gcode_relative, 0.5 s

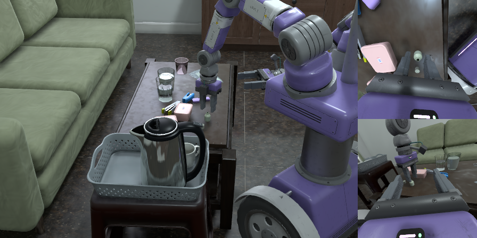R 440 -29 140, 48 88 0, 88 -48 0, 80. L 477 133 57, 0 0 -100, -94 -34 0, 36. Camera -635 1129 922, 68 -51 -53, -61 -79 -2

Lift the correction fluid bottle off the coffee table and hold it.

T1 G91 G1 X0.0 Y-0.1 Z0.0
T2 G91 G1 X-6.7 Y8.6 Z-13.7
